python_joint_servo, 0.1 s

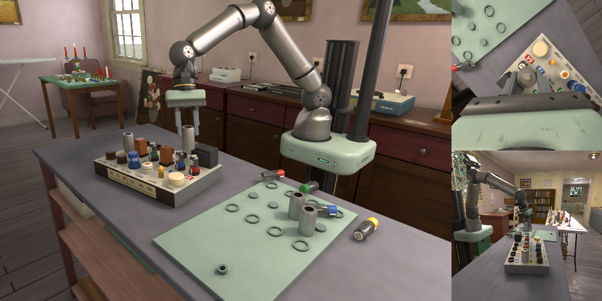R joints 43 35 39 89 -5 56 112, 605 -100 182, 15 27 -95, 87 -50 0, 38. Torso joints 476. Base. Camera 1120 555 460, -67 -65 -37, -70 71 2
arm.servo_j([0.759, 0.614, 0.682, 1.558, -0.090, 0.981, 1.948])
arm.gripper.move(0.038)
torso.move(0.476)
base.move(0.000, 0.000, 0.000)

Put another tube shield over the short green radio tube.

arm.servo_j([0.797, 0.676, 0.648, 1.442, -0.100, 1.041, 1.912])
arm.gripper.move(0.000)
